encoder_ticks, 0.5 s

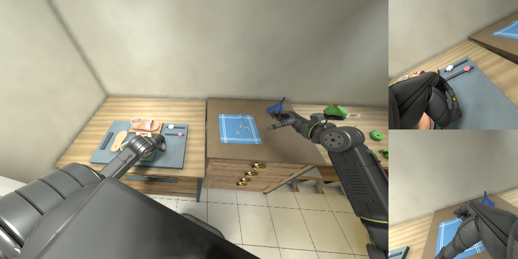R joints 36 39 -31 103 65 -51 58, 579 -105 281, 2 84 -54, 100 -6 -5, 81, tips 13 -10 103, 18 89 104, 3 90 105, -11 90 102, -24 88 86. L joints -26 34 7 127 17 -63 51, 388 323 75, 12 -22 -97, -88 -48 0, 3, tips 14 -27 91, 15 -48 92, 5 -37 56, -8 -35 51, -18 -34 45. Torso joints 801. Base. Camera 122 32 666, 57 26 -78, 41 -91 0
2458,2494,1701,3224,2792,1466,2710,81,13,-10,103,18,89,104,3,90,105,-11,90,102,-24,88,86,1758,2433,2130,3490,2238,1331,2627,3,14,-27,91,15,-48,92,5,-37,56,-8,-35,51,-18,-34,45,801,0,0,2048

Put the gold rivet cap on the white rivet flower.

2459,2494,1700,3223,2791,1465,2710,81,13,-10,103,18,89,104,3,90,105,-11,90,102,-24,88,86,1529,2506,2398,3458,2474,1470,2518,0,15,-31,89,16,-44,90,5,-37,56,-8,-35,50,-17,-33,46,801,0,0,2048
